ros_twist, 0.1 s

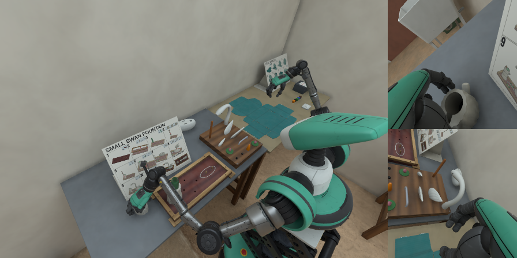R 459 -398 274, -1 0 -100, 65 76 -1, 31, tips 15 23 125, 23 69 125, 6 70 125, -10 40 66, -21 39 60. L 536 562 4, 0 -1 -100, -7 -100 1, 76, tips 15 -1 125, 23 -92 126, 6 -92 125, -10 -40 66, -22 -39 60. Base. Camera 83 686 889, 52 -53 -67, -68 -73 4

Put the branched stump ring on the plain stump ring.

right_twist: {linear: {x: 0.000, y: 0.000, z: 0.000}, angular: {x: 0.00, y: 0.00, z: 0.00}}
right_gripper: {position: 0.031}
right_thumb: {thumb_x: 0.000, thumb_y: 0.000, thumb_z: 0.000}
right_index: {index_x: 0.000, index_y: 0.000, index_z: 0.000}
right_middle: {middle_x: 0.000, middle_y: 0.000, middle_z: 0.000}
right_ring: {ring_x: 0.000, ring_y: 0.000, ring_z: 0.000}
right_little: {little_x: 0.000, little_y: 0.000, little_z: 0.000}
left_twist: {linear: {x: 0.000, y: 0.000, z: 0.000}, angular: {x: 0.00, y: 0.00, z: 0.00}}
left_gripper: {position: 0.076}
left_thumb: {thumb_x: 0.000, thumb_y: 0.000, thumb_z: 0.000}
left_index: {index_x: 0.000, index_y: 0.000, index_z: 0.000}
left_middle: {middle_x: 0.000, middle_y: 0.000, middle_z: 0.000}
left_ring: {ring_x: 0.000, ring_y: 0.000, ring_z: 0.000}
left_little: {little_x: 0.000, little_y: 0.000, little_z: 0.000}
cmd_vel: {linear: {x: 0.000, y: 0.000}, angular: {z: 0.00}}
